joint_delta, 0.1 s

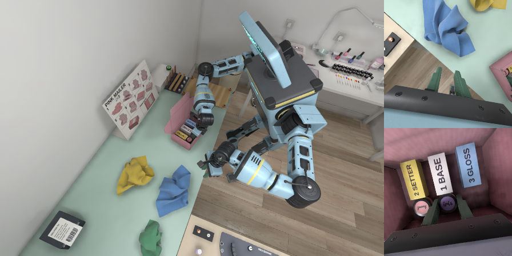R joints 111 0 -102 84 72 -87 131, 488 35 19, 18 -18 -97, -70 -71 0, 40. L joints 129 67 -101 115 82 -77 47, 509 343 156, 27 -1 -96, -3 -100 0, 30. Torso joints 390. Base. Camera 701 658 1037, -16 -54 -82, -98 18 8

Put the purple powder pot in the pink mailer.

R500500500501499501497515 B500500500
